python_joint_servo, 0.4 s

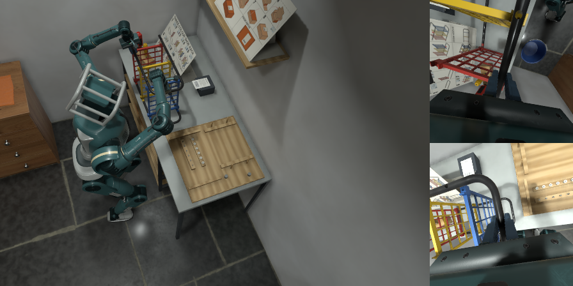R joints 118 -13 -92 76 -83 79 -96, 415 195 359, 37 17 -91, 15 -98 -12, 15. L joints 90 110 -59 113 96 -107 -77, 265 534 358, 19 10 -98, -97 -15 -20, 16. Torso joints 353. Base. Camera 153 -960 1854, 25 45 -86, 95 -26 14
right.servo_j([2.058, -0.229, -1.604, 1.331, -1.456, 1.372, -1.675])
right.gripper.move(0.015)
left.servo_j([1.564, 1.914, -1.037, 1.980, 1.674, -1.873, -1.339])
left.gripper.move(0.016)
torso.move(0.353)
base.move(0.000, 0.000, 0.000)

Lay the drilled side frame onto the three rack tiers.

right.servo_j([2.045, -0.211, -1.628, 1.386, -1.491, 1.336, -1.633])
right.gripper.move(0.000)
left.servo_j([1.559, 1.939, -1.078, 2.014, 1.666, -1.810, -1.337])
left.gripper.move(0.000)
